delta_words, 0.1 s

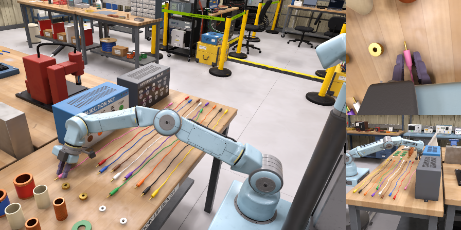R -365 701 732, -28 87 -42, -83 0 56, 21. Camera 1596, 3 50 87, 100 -6 0

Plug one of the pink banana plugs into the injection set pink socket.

R right 0 close 21
